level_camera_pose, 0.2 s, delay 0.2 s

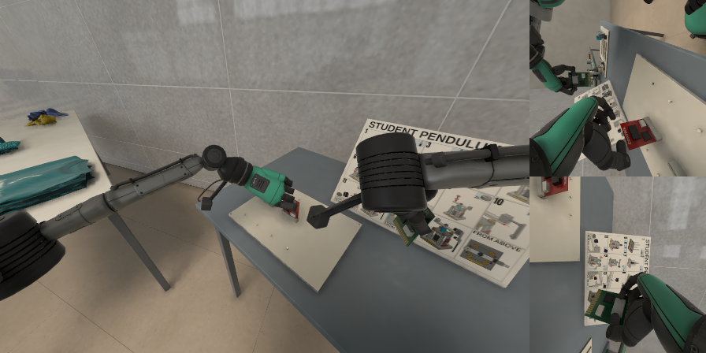R 263 245 222, 71 70 -13, 19 -1 98, 16, tips 17 25 107, 17 67 108, 6 45 63, -10 43 56, -22 42 51. L 44 336 371, 49 69 53, -73 0 68, 25, tips 16 -19 106, 16 -75 108, 6 -44 74, -10 -40 66, -22 -39 60. Base. Head 6 21. Camera 1208, -1 57 82, 100 3 0
R566561306571570487519499598016t500500500i500500500m500500500r500500500l500500500 L511584343549569553427500568025t500500500i500500500m500500500r500500500l500500500 B500500500 E500500

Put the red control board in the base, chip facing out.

R566561306571570487519499598013t500501499i500496499m500499503r500499503l501499501 L512586344549569553427499568025m500500499r500500501
